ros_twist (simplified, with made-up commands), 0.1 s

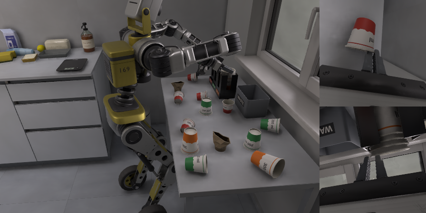R 535 -54 917, 82 -30 -49, 34 94 0, 14. L 522 256 788, -1 57 -82, 48 72 49, 4. Base. Camera -296 -1024 1431, 33 79 -51, 92 -40 -4

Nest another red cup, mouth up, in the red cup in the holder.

right_twist: {linear: {x: -0.069, y: -0.085, z: 0.055}, angular: {x: 1.13, y: 0.14, z: -0.17}}
right_gripper: {position: 0.020}
left_twist: {linear: {x: 0.020, y: -0.014, z: 0.184}, angular: {x: -0.11, y: -0.18, z: 0.00}}
left_gripper: {position: 0.000}
cmd_vel: {linear: {x: 0.000, y: 0.000}, angular: {z: 0.00}}
